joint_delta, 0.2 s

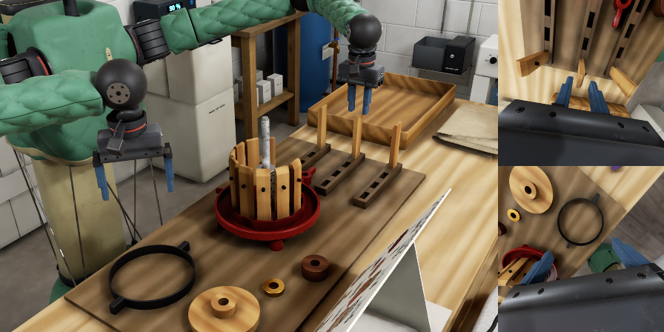R joints 107 55 -92 102 -78 99 -96, 767 -324 1096, 0 0 -100, -59 -81 0, 110. L joints 113 53 -107 95 103 -90 -43, 817 364 1041, 0 1 -100, -99 -12 0, 30. Torso joints 572. Camera 1528 -812 1629, -60 63 -49, 73 68 -3

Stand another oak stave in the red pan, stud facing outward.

L496501500501497503500500
